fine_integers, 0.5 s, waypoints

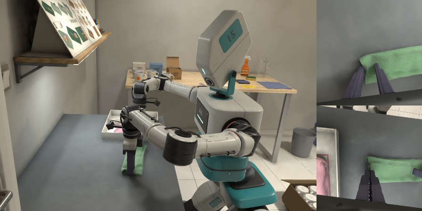R 416 -102 34, 5 29 -96, 16 94 29, 3. L 443 107 14, -1 -9 -100, -12 -99 9, 31. Base. Camera 451 1063 632, -10 -94 -33, -99 9 5
41638,-10223,3400,2548,30666,4606,293,44329,10705,1447,30417,-1903,-49,3059,0,0,0

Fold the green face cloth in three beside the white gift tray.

41710,-10266,3410,2547,30670,4618,356,44175,10229,1192,30225,-1912,-55,2005,-37,-7,-1
